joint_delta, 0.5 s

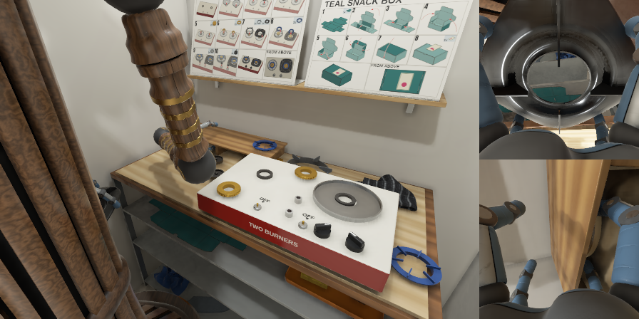R joints 32 15 -71 83 -58 -64 -51, 785 -141 885, 87 -40 -29, 11 73 -68, 151, tips 0 -85 179, 85 0 179, 0 85 179, -84 0 179. L joints -5 -49 -6 138 0 -81 -71, 219 166 806, 14 -10 -98, -17 98 -13, 195, tips 0 126 167, 127 0 167, 0 -127 167, -127 0 167. Torso joints 476. Base. Camera -374 -473 1362, 88 11 -47, 12 -99 -1

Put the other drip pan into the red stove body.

R517483501516476504524499t500500500i500500500m500501500r500500500 L500500500501500499500500t494458511i434500513m501566512r562500512 B500500500
